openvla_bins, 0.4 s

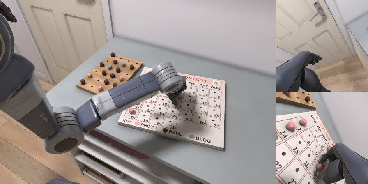R 142 27 757, 32 69 64, 11 -70 70, 7, tips 15 30 124, 16 60 126, 7 45 63, -10 42 56, -22 41 51. L -529 -260 778, 3 71 70, -23 69 -69, 96, tips 15 12 123, 21 -106 124, 4 -106 125, -13 -107 122, -28 -104 102. Base. Camera 1353, -3 -71 -70

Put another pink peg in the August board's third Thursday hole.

120 112 117 127 129 129 54 128 119 128 127 138 128 128 128 132 128 128 131 128 128 130 128 128 128 128 128 128 255 128 128 128 128 128 128 128 128 128 128 128 128 128 128 128 128 128 128
